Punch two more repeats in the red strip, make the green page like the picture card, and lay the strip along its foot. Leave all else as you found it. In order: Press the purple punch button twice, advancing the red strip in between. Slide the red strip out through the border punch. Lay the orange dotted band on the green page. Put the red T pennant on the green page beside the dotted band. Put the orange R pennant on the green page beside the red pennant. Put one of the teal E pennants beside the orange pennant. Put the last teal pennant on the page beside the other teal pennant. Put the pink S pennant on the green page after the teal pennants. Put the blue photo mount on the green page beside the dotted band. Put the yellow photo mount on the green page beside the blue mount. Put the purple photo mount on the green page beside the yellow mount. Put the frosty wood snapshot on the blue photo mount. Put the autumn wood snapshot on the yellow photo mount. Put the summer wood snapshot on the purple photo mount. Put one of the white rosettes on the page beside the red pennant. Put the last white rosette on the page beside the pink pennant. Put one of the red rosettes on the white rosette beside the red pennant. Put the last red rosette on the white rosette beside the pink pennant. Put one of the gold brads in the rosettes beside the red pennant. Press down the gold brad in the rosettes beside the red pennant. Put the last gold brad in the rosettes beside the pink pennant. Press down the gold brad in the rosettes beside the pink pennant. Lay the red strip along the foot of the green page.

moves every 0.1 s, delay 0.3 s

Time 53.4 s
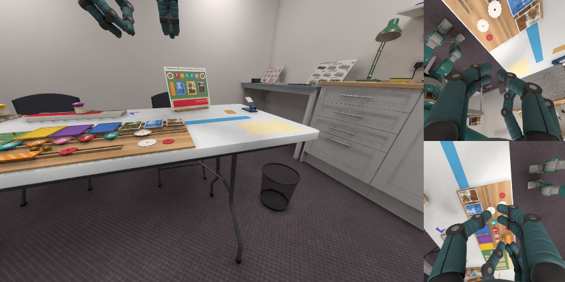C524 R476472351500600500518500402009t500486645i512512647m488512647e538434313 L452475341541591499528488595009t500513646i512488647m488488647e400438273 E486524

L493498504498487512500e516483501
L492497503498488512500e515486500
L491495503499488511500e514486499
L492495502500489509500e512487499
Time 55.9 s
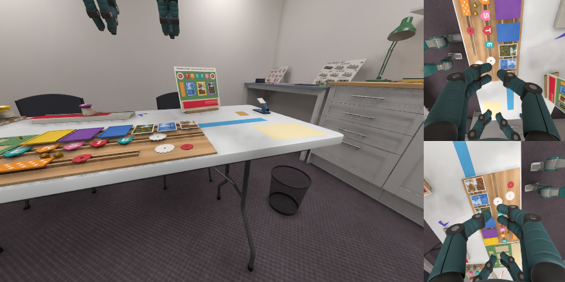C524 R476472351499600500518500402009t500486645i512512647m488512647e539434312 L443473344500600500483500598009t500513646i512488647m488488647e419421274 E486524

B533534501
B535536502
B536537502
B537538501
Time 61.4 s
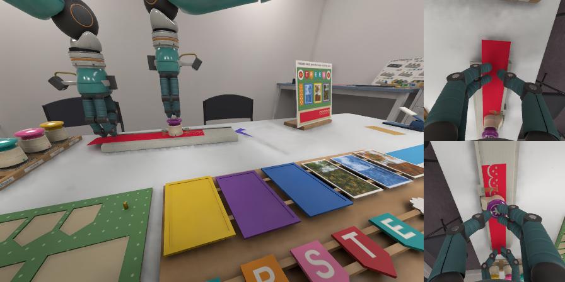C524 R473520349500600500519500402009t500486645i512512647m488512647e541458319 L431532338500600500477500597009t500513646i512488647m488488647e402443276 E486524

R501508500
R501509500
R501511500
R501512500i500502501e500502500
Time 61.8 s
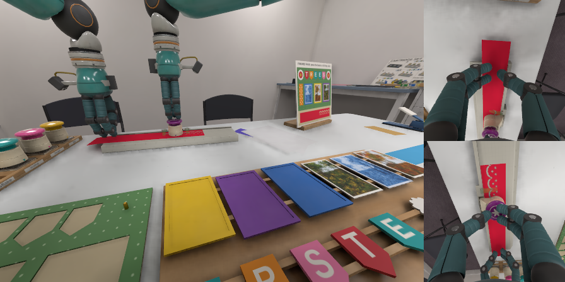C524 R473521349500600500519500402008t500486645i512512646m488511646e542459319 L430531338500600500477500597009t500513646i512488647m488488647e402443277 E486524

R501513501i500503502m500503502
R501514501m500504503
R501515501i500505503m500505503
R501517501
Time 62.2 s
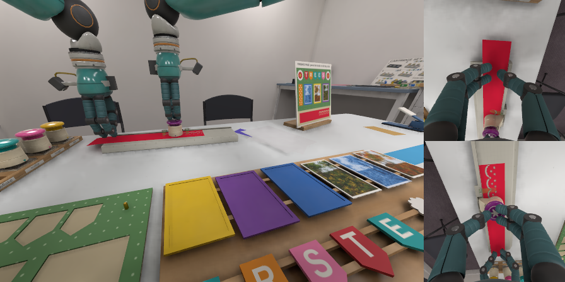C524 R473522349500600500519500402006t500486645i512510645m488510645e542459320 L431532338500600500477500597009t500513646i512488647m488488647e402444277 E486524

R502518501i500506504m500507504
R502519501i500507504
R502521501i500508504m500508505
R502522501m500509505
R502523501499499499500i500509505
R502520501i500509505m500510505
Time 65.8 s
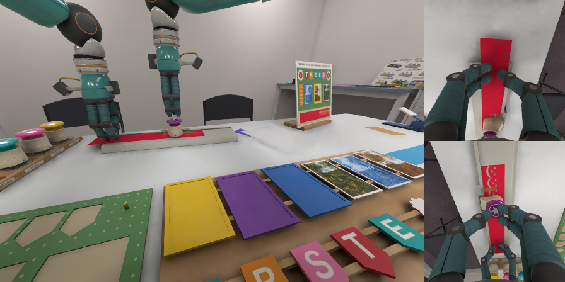C524 R473519349499600500520500402009t500487646i512513647m488512647e542458319 L431534339500600500477500597009t500513646i512488646m488488646e403445277 E486524

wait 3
L501501500
L502501500
L505501501
L508502502
L510502502
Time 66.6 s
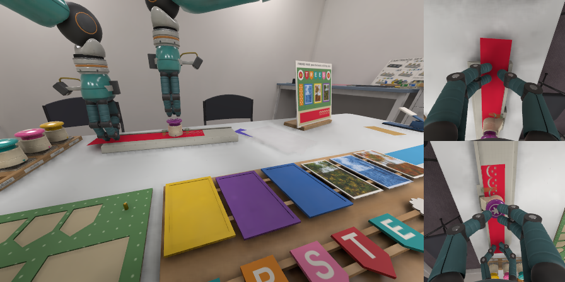C524 R473519349499600500520500402009t500487646i512513647m488512647e542458319 L431534339500600500477500597009t500514645i512488646m488488646e403445277 E486524

L510502502t500499500
L508501502
L507501501
hold
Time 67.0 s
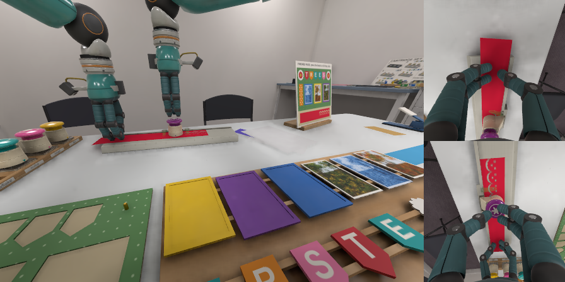C524 R473519349499600500520500402009t500487646i512513647m488512647e542458319 L435534340500600500477500597009t500514645i512488646m488488646e404445279 E486524

L502502501
hold
L501501500
Lt500501500
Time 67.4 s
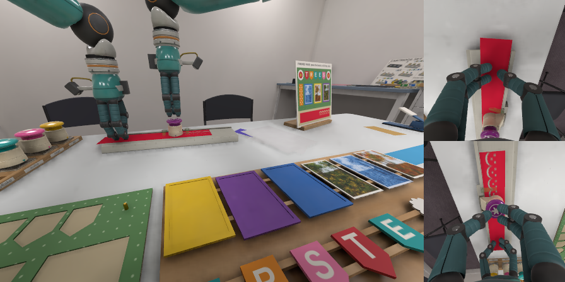C524 R473519349499600500520500402009t500487646i512513647m488512647e542458319 L437534340500600500477500597009t500513645i512488646m488488646e406446279 E486524

hold
Lm500500501
hold
Li500499501
R500502501 L500500500
R500504501 L500498500
R499506501 L500497500i500500499m500499500
R499506500500501500500 L500497500i500501499
R500506500 L500498500
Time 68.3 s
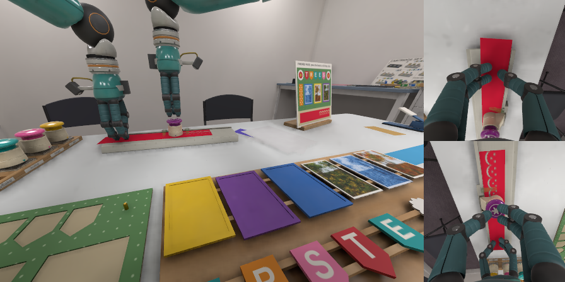C524 R473519349499600500520500402009t500487646i512513647m488512647e542458319 L437534340500600500477500597010t500514645i512487647m488488647e406446280 E486524

R501506500
R501508500
R501509500
R501511500
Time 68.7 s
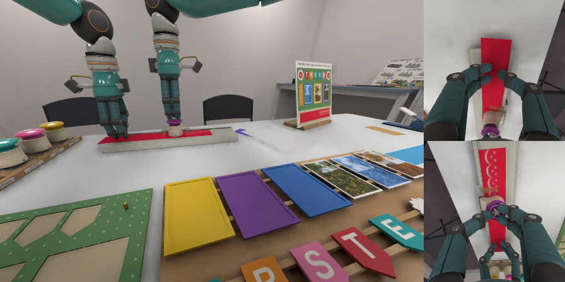C524 R473521349499600500519500402008t500487646i512513647m488512647e542459319 L437533340500600500477500597010t500514645i512488646m488487647e406445279 E486524

R501513500m500502501
R501514501
R501515501
R501516501i500503503m500504503
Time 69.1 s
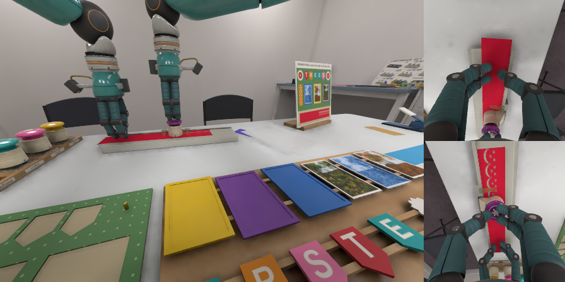C524 R473522349499600499519500402007t500487646i512511646m488511646e542460320 L437533340500600500477500597010t500514645i512488646m488487647e406445280 E486524

R501517501m500505503
R501518501i500504503
R502520501m500506504 L499501502
R502521501t500499500i500505504
R502523501m500507504
R502524501i500506504m500508504
R502521501t500501500i500507504m500509504
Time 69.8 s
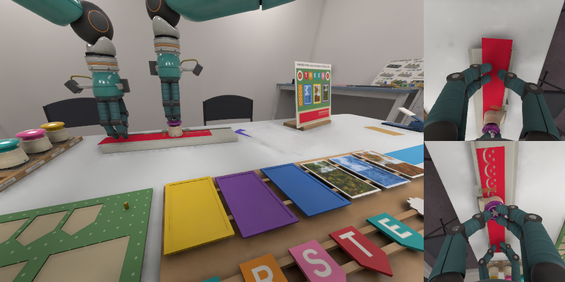C524 R473522349498600500519500402006t500486646i512510645m488510645e542460320 L437533340500600500477500597010t500514645i512488646m488487647e406445280 E486524

R502522501i500508505m500509505
R502524501m500510505
R500502502i500509505 L499502502
Rm500511506
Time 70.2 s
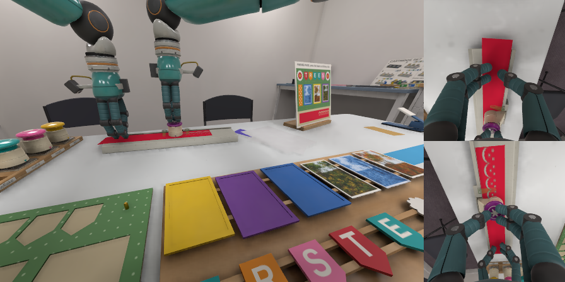C524 R473524349498600500519500402006t500486646i512510645m488510645e542461320 L437533340500600500477500597010t500514645i512488646m488487647e406445280 E486524

Ri500509504m500510504
R500506499
Ri500505502m500506502
Ri500505501m500505501
R501505499i500504501m500502500
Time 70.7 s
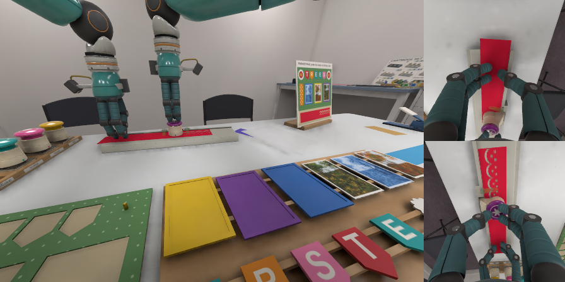C524 R473522349499600499519500402010t500487646i512514648m488514648e542460319 L437533340500600500477500597010t500514645i512488646m488487647e406445279 E486524

R501501500i500504501m500500499
R501497500m500498499
R500495500i500503501m500497499
R500494500i500501500m500496499
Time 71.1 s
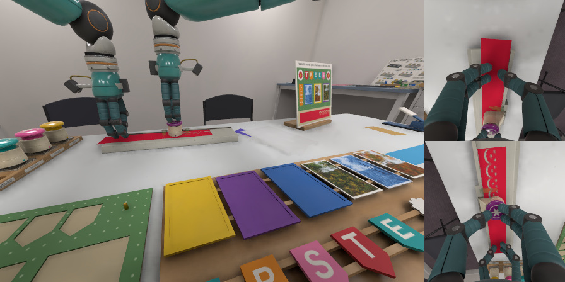C524 R473522349499600500519500402012t500487646i512514648m488519649e542460319 L437533340500600500477500597010t500514645i512488646m488487647e406445279 E486524

R500495500i500498499m500496499
R500496500i500496498m500496498
hold
Ri500497499
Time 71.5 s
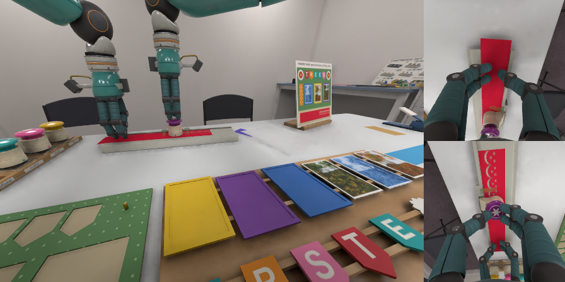C524 R473520349499600499519500402013t500487646i512517649m488516648e542459319 L437533340500600500477500597010t500514645i512488646m488487647e406445279 E486524

hold
hold
R508501501
R517501503
R532502506
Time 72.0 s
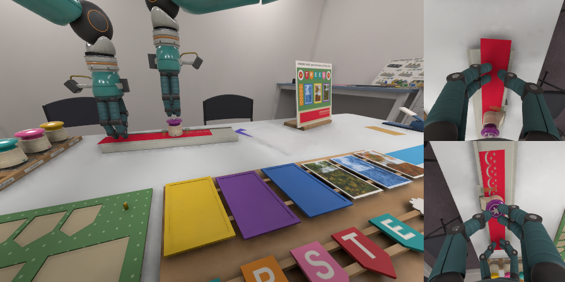C524 R473519349499600500519500402009t500487646i512513647m488512646e542459319 L437533340500600500477500597010t500514645i512488646m488487647e406445279 E486524

R540506507e538499503 L501501500
R535516506e531503502
R521526503 L500502501
R509525501 L499502501
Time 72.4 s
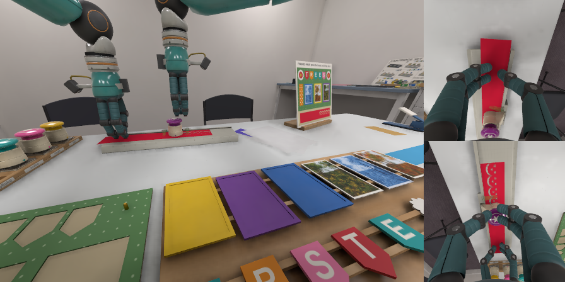C524 R480519350499600500519500402008t500487646i512512647m488512646e549459320 L437533340500600500477500597010t500514645i512488646m488487647e406445279 E486524

R502518500 L499503501
R500511500 L500502500
R500508500
R500505500
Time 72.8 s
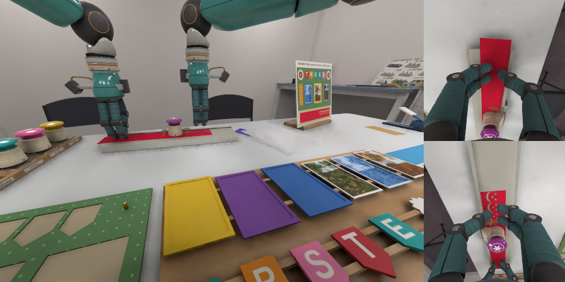C524 R491528352499600500519500402008t500487646i512512647m488512646e559462321 L437534340500600500477500597010t500514645i512488646m488487647e406445279 E486524

hold
hold
hold
hold
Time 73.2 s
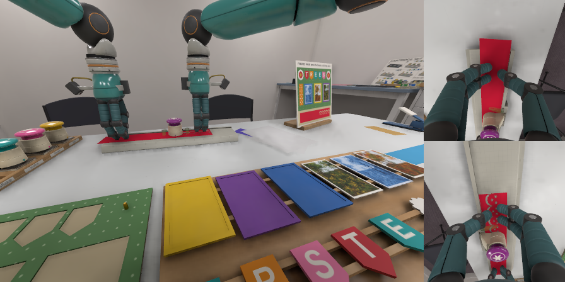C524 R491532352499600500519500402008t500487646i512512647m488512646e558464321 L437534340500600500477500597010t500514645i512488646m488488647e406446280 E486524

L502501501
L504501501
L509501502
L516501504
L522501505t500499500
L527501506m500501500
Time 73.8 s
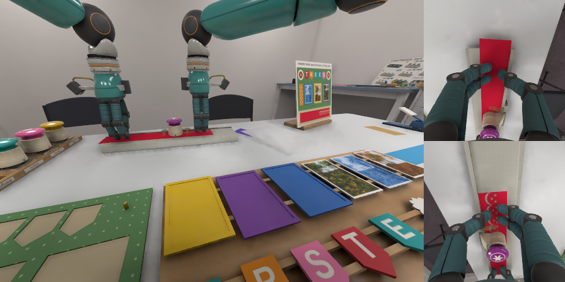C524 R491532352499600500519500402008t500487646i512512647m488512646e558464321 L438534340500600500477500597010t500514645i512488646m488488647e407446280 E486524

L527501506
L524501505
L519501504
L513501503
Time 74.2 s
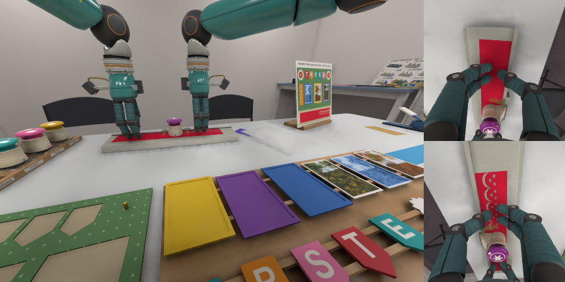C524 R491532352499600500519500402008t500487646i512512647m488512646e558464321 L446534343500600500477500597009t500514645i512488646m488487647e412447283 E486524

L507501502
hold
hold
hold
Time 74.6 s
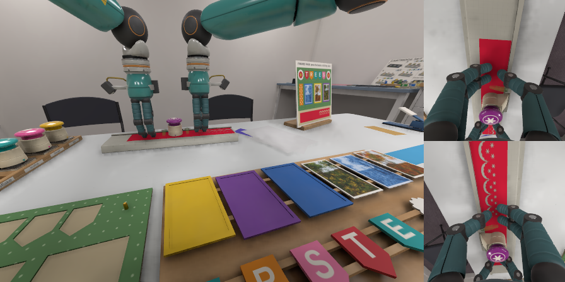C524 R491532352499600500519500402008t500487646i512512647m488512646e558464321 L454534344500600500477500597009t500514646i512488646m488487647e418448286 E486524

R500503500 L500499500
R500505500 L500496500m500501499
R500505500 L500493500
R500503500 L500492500m500499500
R500502500
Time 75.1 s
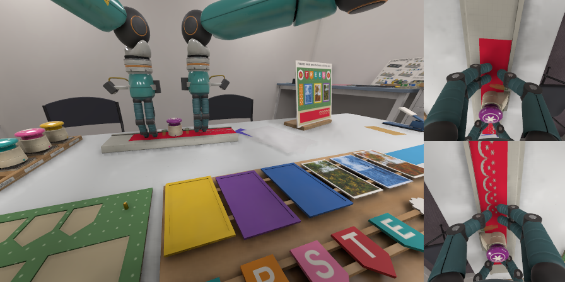C524 R491532352499600500519500402008t500487646i512512647m488512646e559464321 L455534344500600500477500597009t500513645i512488646m488488647e419448286 E486524

Rt500499500
hold
hold
hold
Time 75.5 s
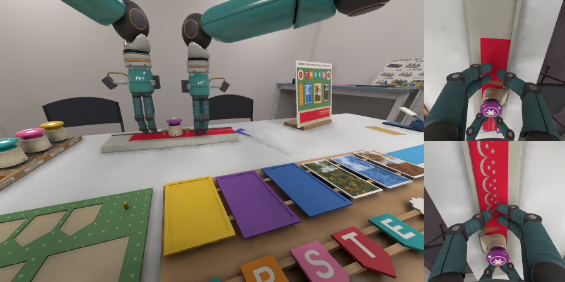C524 R491533352499600500519500402008t500487645i512512647m488512646e558465321 L455531344500600500477500597009t500513645i512488646m488488646e418446285 E486524

hold
R502502500
R504501501t500499501
R510502502
R517502503
R524502504
R529502505
